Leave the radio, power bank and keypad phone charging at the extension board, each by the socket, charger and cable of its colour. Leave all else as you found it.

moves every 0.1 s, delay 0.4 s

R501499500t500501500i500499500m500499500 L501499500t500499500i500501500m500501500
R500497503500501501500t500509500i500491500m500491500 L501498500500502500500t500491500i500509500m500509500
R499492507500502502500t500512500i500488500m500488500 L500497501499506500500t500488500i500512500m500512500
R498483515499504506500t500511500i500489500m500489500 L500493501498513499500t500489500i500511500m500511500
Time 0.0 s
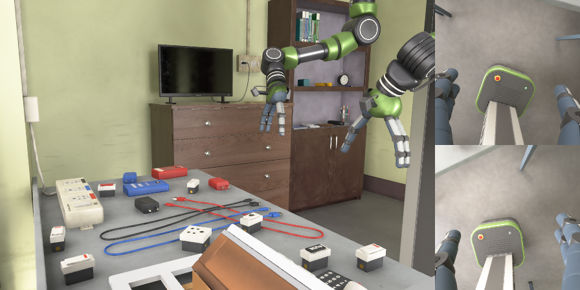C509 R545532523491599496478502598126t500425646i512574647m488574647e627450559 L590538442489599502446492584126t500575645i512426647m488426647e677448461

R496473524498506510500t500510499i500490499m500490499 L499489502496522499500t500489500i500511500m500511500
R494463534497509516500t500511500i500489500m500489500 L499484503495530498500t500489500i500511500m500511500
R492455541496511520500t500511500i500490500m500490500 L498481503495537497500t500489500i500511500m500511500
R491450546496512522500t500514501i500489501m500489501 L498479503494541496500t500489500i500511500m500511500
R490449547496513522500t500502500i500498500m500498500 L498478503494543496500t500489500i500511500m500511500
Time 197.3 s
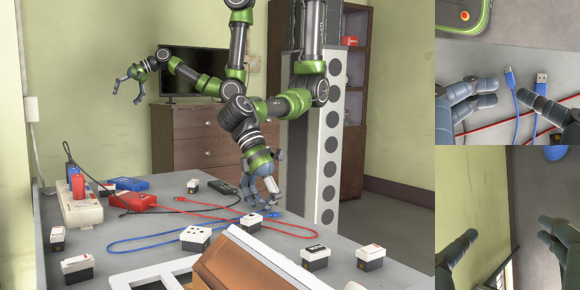C509 R400507628450586506578542546082t500450646i512549647m488549647e518501613 L526570441512599507547500412021t500520629i512481630m488481630e571501513

L501494500499500501500
L501489500
L501484501499500502500
L501482500
L501483500
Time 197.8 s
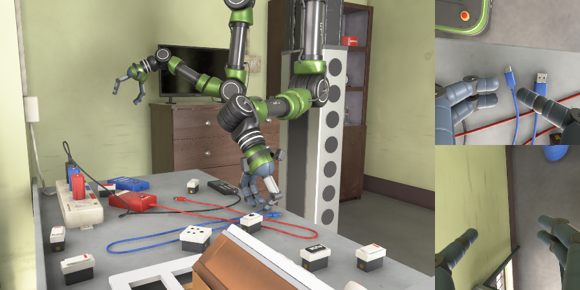C509 R400507628450586506578542546082t500450646i512549647m488549647e518501613 L526570441512599507547500412021t500520629i512481630m488481630e571501513

L501489500
hold
hold
hold
L502501500500495500500
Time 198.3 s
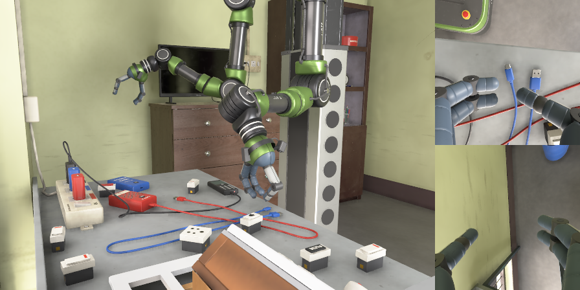C509 R400507628450586506578542546082t500450646i512549647m488549647e518501613 L526564441510599505547500412021t500520629i512481630m488481630e573501514

L503503500500489500500
L505507500500482500500
L506512499500477500500
L505516499500479500500
L504518500500485500500
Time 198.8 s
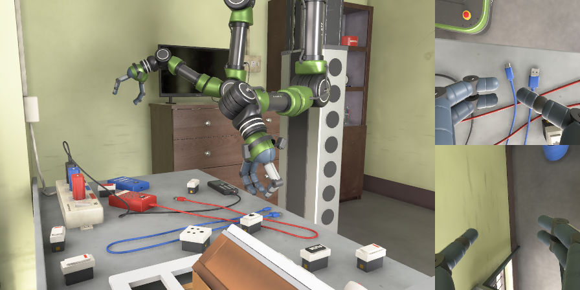C509 R400507628450586506578542546082t500450646i512549647m488549647e518501613 L526563441510599506548500412021t500520629i512481630m488481630e573501514

L502516500
L502513501
L501509501500499500500
L501505500
hold
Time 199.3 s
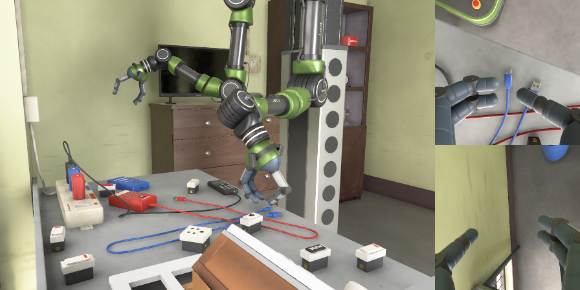C509 R399507628450586506578542546082t500450646i512549647m488549647e518501613 L528568441508599508570500429021t500520629i512481630m488481630e569501511

L501501500
hold
hold
Lt500501501
Lt500497501i500504501m500504501
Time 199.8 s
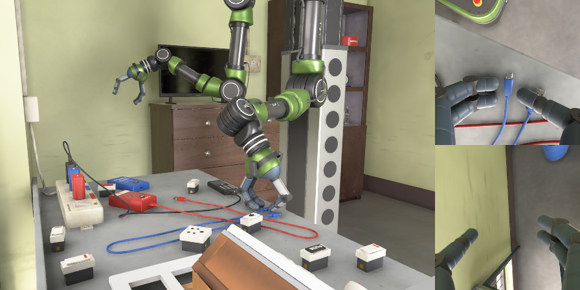C509 R400507628450586506578542546082t500450646i512549647m488549647e518501613 L528572441508599509572500431021t500519629i512481630m488481630e569501510

Lt500496500i500505500
Lt500495500i500505500m500505500
Lt500495500i500505500m500505500
Lt500496500i500505500m500505500
Lt500496500i500505500m500505500
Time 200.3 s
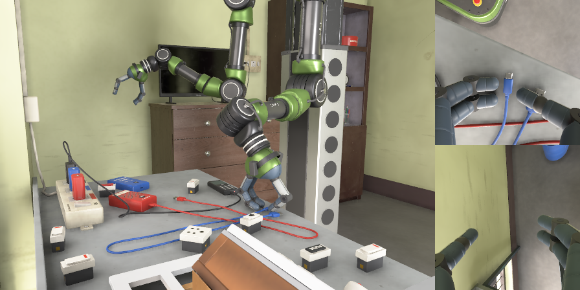C509 R400507628450586506578542546082t500450646i512549647m488549647e518501613 L528572441508599508572500431021t500519629i512481630m488481630e569501510

Lt500496501i500505500m500505500
Lt500501500i500500499m500505500
Li500499499m500505500
Lm500506499
Lt500499500i500501500m500501500
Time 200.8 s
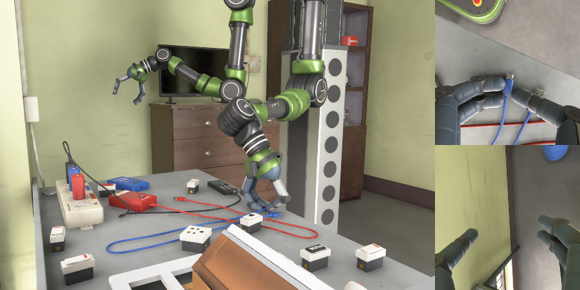C509 R400507628450586506578542546082t500450646i512549647m488549647e518501613 L528572441508599508572500431006t500512629i512489631m488489630e569501510

Lt500496498i500503499m500501498
Lm500501498
hold
hold
hold
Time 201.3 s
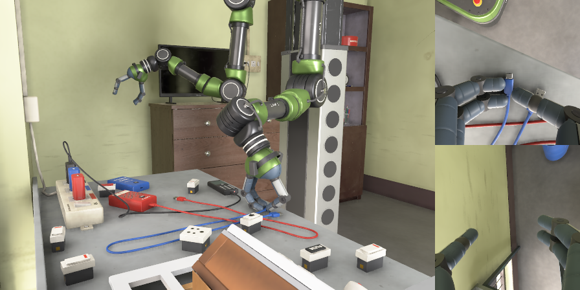C509 R399507628450586506578542546082t500450646i512549647m488549647e518501613 L528572441508599508572500431005t500514629i512489630m488494631e569501510

hold
hold
L501498500
L501495500
L501490500
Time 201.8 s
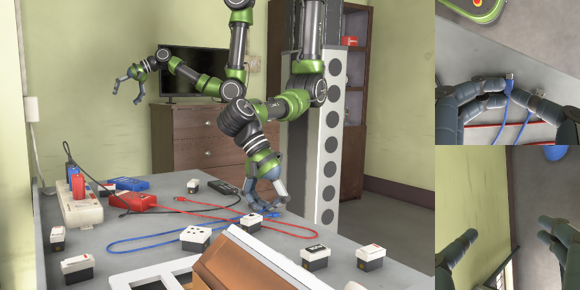C509 R399507628450586506578542546082t500450646i512549647m488549647e518501613 L528572441508599509572500431004t500512629i512489630m488493630e569501510

L501484500i500502499
L501481500t500498499m500502499
L501482501i500502499
L500488501t500497499i500503499
Lm500503499
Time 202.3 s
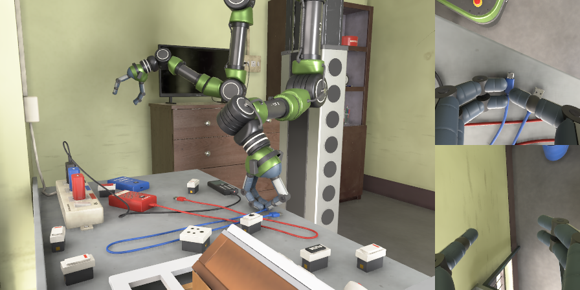C509 R400507628450586506578542546082t500450646i512549647m488549647e518501613 L528571441508599509572500431001t500510628i512491630m488494629e569501511

Lt500496498i500504498
Lt500495497m500504498
Lt500494497i500505498
Li500505497m500505497
R502501497 L498499500500499501500t500493496i500506497
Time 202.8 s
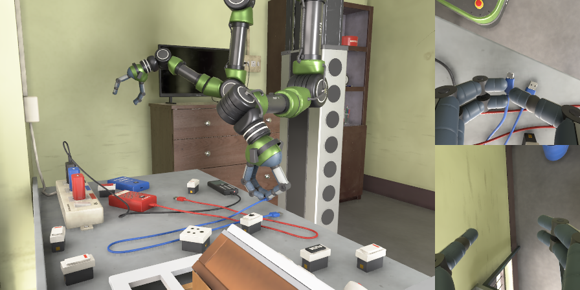C509 R400507628450586506578542546082t500450646i512549647m488549647e518501613 L528565441508599508572500431001t500510628i512491630m488494630e570501511

R503503491500499499500 L492498500500497503500m500506497
R505508479500498497500 L479496501500492506500t500492495i500507497
R507513464500496496500 L465494503500487510500
R509518449499495496500 L450491505501480513500t500491494i500507496m500507496
R512523438498493497500 L439489507502475516500
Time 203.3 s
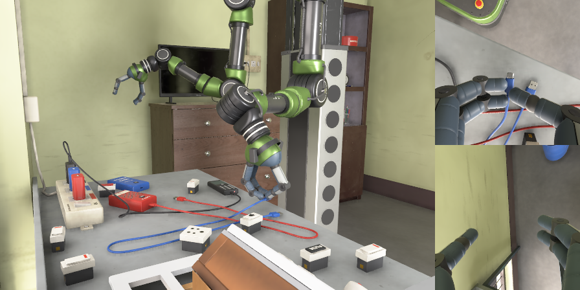C509 R400507628450586506578542546082t500450646i512549647m488549647e518501613 L528565441508599509572500431000t500510628i512491630m488494630e569501511

R514526431496492499500 L431488510503471517500t500489493i500508495m500508495
R515527428494491502500 L429489512504468516500
R516527428493491504500 L429489515505465515500
R516528428491490506500 L430491519506463514500t500488492i500510495m500509495
R516528428490490506500 L433493523507461513500
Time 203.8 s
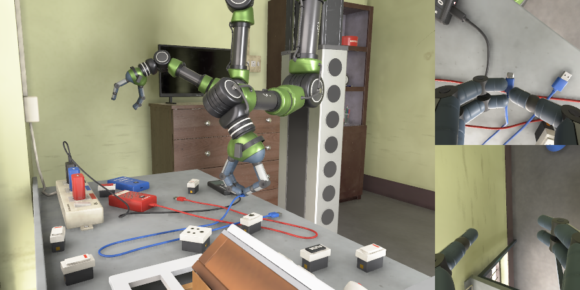C509 R402512615453588504578539549082t500450646i512549647m488549647e522501612 L514563442495599509582509444000t500510628i512491630m488495630e564501506

R515528428490490506500 L438495526508460511500
R515528427491490503500 L444498530509459508500t500487491i500511494m500510494
R514528427494490499500 L450501533511459503500
R514527427497490493500 L457504537513459498500t500486490i500512493m500511493
R513526426500491487500 L464507540514461493500
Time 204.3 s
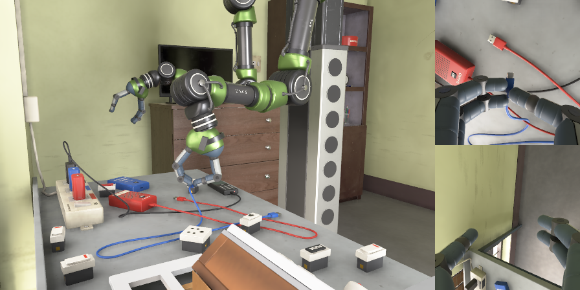C509 R409525581450586488568548556082t500450646i512549647m488549647e532501613 L480558448467594503594533496000t500510628i512491631m488495630e552499498

R513526425503491480500 L471510541515464488500t500485489i500512492m500512492
R512526425506491475500 L476514539515469483500
R511525425508490472500 L483517534514477481500t500484488i500513492
R511526426509490470500 L488519526512486481500
R511526427509490470500 L494518517510493484500t500483487i500514491m500513491
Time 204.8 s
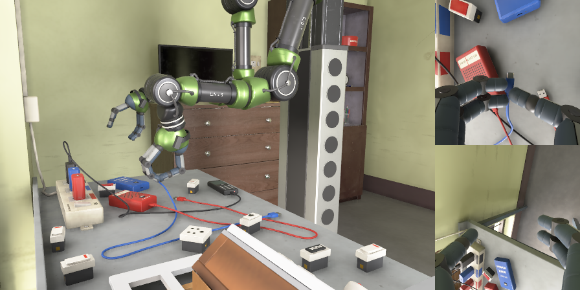C509 R415537549456586475562549561082t500450646i512549647m488549647e527501613 L459559462465594496578532555000t500510628i512491631m488495630e541495496

R511526431507490472500 L498514508507498489500
R511525440505492477500 L500509503504500493500
R510524454503494484500 L502504502t500482486i500515490m500514490
R508521469501496490500
R505516484500498495500 L502499501500501500500t500481485i500516490m500515490
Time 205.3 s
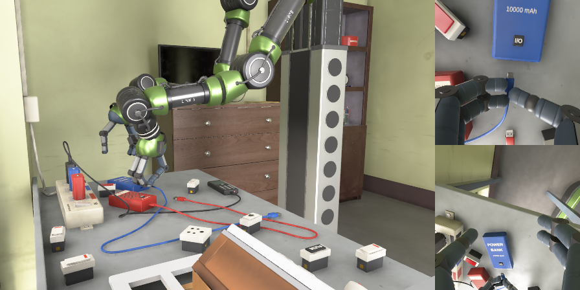C509 R420549520492598482566519573082t500450646i512549647m488549647e501497594 L452566475488599505561503580000t500510628i512491631m488495630e523486491

R502510494 L501499501
hold
R500502501 Lt500480484i500517489m500516489
hold
Lt500479483i500518488m500517488
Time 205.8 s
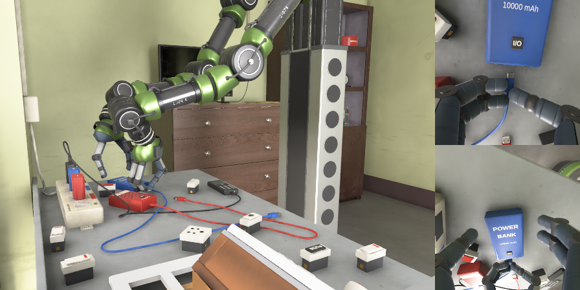C509 R425560498522597490560495580082t500450646i512549647m488549647e485485576 L452569476497599510560494580000t500510628i512491631m488495630e517482489

hold
Lt500479481i500518487
hold
L501498501t500478481i500519487m500518487
hold
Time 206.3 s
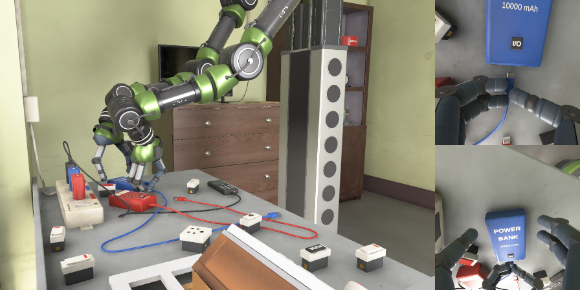C509 R425562497522597489560495580082t500450646i512549647m488549647e484484575 L452569476497599510560494579000t500510628i512491631m488495630e517482488

Lt500477480i500520486m500519486
hold
hold
R501509502t500508500i500492500m500492500 L501499502500497500500t500476478i500521485m500520485
R501518502500499499500t500512500i500488500m500488500 L501499503500494500500
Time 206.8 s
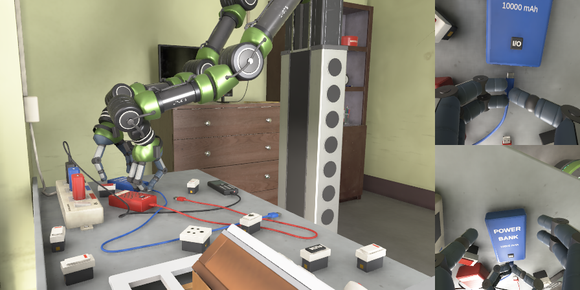C509 R425562497522597489560495580082t500450646i512549647m488549647e484484575 L452569476497599510560494579000t500510628i512491631m488495630e517482489

R501518502t500512500i500488500m500488500 L500499504500490501500
R500511501t500504500i500497500m500496500 L500499504500487501500
R501505501t500519496i500486498m500486498 L500500504500487500500t500475477i500522484m500521484
Rt500537487i500472493m500472493 L501500504500489500500
Rt500547478i500462487m500461487
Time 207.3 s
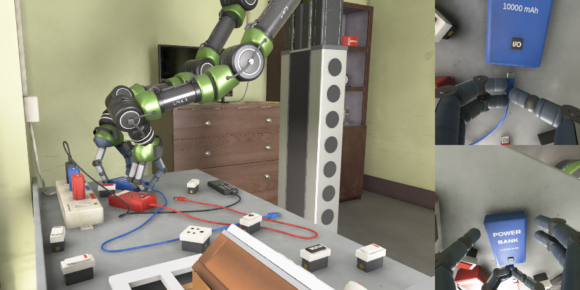C509 R425563498522597489560495580075t500454646i512545647m488545647e484484574 L452569476497599510559494580000t500510628i512491631m488495630e517482489

Rt500544480m500462488
R501500501t500544480i500460487m500460487
R501501501t500542482i500462488m500461488
Rt500540484i500463489m500463489
Rt500539484i500464489m500464489
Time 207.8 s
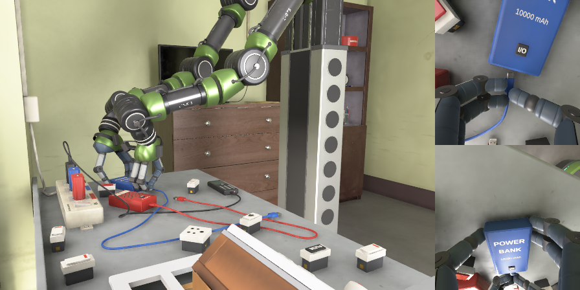C509 R425568498523597490559495580055t500465644i512537646m488537646e482482573 L451569478495599509544494589000t500510628i512491631m488495630e521485490

Rt500538485i500465489
Rt500538486i500466490m500465490
hold
Rt500537486
hold
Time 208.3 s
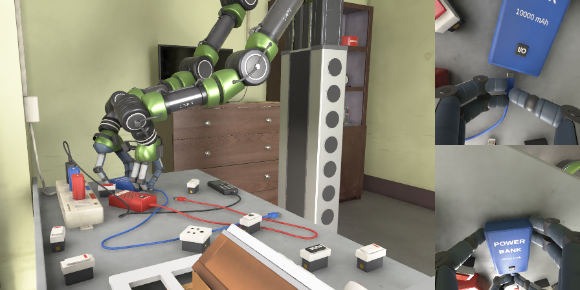C509 R425568498523597490559494580055t500465644i512537646m488537646e482482573 L451569478494599509544494590000t500510628i512491631m488495630e521485490

hold
L499499502
L497499503500501500500
L496499503
L497499503
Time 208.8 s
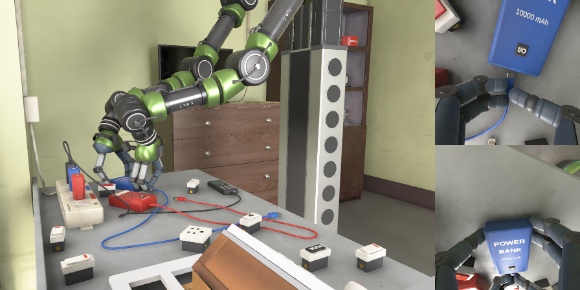C509 R425568498523597490559494580055t500465644i512537646m488537646e482482573 L451569478494599509544494590000t500510628i512491631m488495630e521485490

L498499503
hold
hold
hold
L500499502
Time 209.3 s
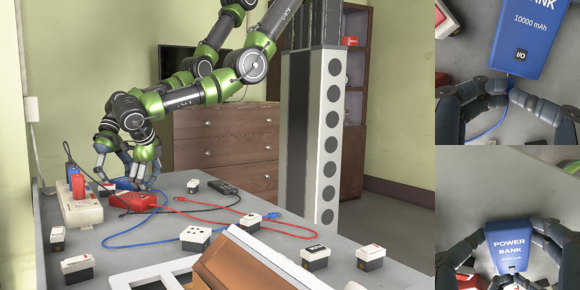C509 R425568498523597490559494580055t500465644i512537646m488537646e482482573 L450569479495599509545494589000t500510628i512491631m488495630e520484490

L501499503
L502499504
L502499504
R502501500 L502499504
L502500504500501500500
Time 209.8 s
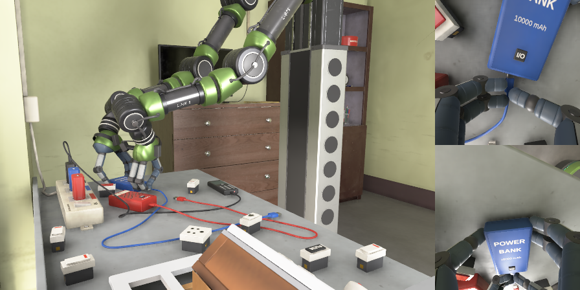C509 R424568498523597490559494580055t500465644i512537646m488537646e482482573 L450569479495599509545494589000t500510628i512491631m488495630e520484490

L501500503503503498500
L500500502506505496500
R502501500 L500500501504505497500
L500499502500505500500
L500500502494504505500
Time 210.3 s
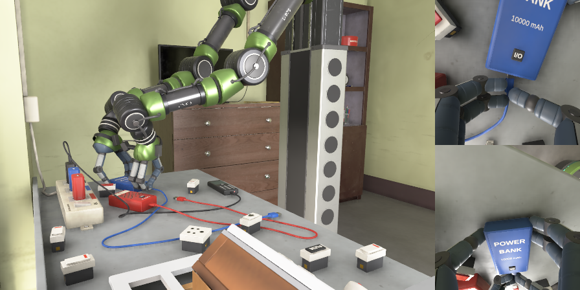C509 R424568498523597490559494580055t500465644i512537646m488537646e481482573 L450569480495599509545494589000t500510628i512491631m488495630e521485491

L500500503490504507500
L500499502492505506500
L499499502496507502500
R502501499 L497500500501509499500
L497500500504510496500
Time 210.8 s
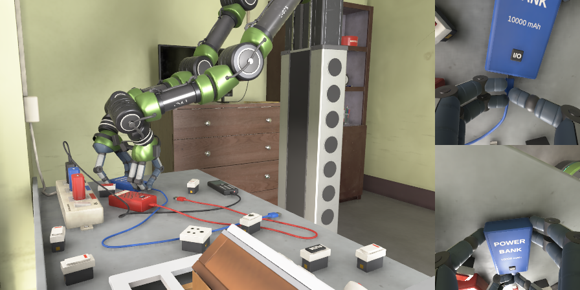C509 R424568498523597490559494581055t500465644i512537646m488537646e482482573 L450569479496599511550492586000t500510628i512491631m488495630e518482489

L497499500504507497500
R503501499 L498499501503504498500
hold
hold
hold
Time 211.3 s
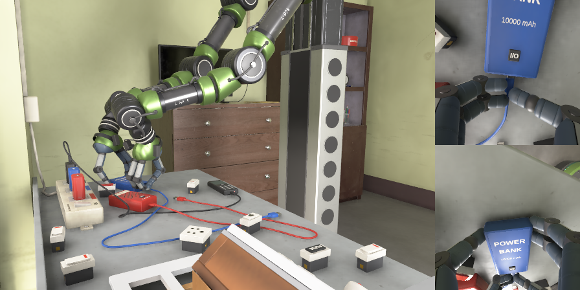C509 R424568498523597490559494581055t500465644i512537646m488537646e481482573 L450569479493600506557499582000t500510628i512491631m488495630e518483491

hold
R504501498 L497499504
R505501498 L495499506
R506501497 L493498507
R507501496 L492498508
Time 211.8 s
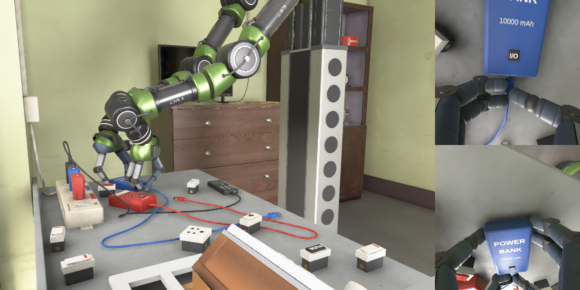C509 R424568498523597490559494581055t500465644i512537646m488537646e482482573 L449569479496599510561494579000t500510628i512491631m488495630e514480489

L493498508500500501500
R508501496t500538486i500467491m500467491
hold
L495498506
hold
